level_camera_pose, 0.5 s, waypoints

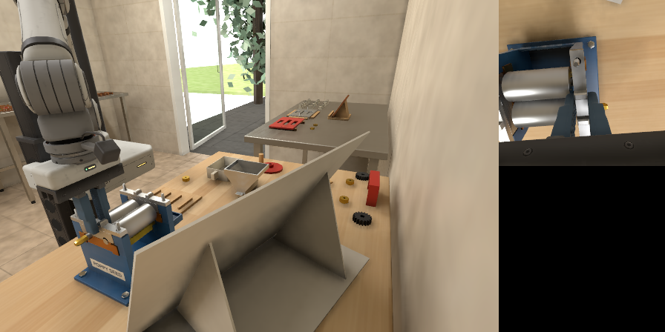R -265 261 374, 1 100 0, -43 0 -90, 14. Base. Camera 1245, -1 39 92, 100 2 0
R434565343501600500457500410014 B500500500

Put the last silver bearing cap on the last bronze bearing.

R434566343503600500457501410027 B499500500
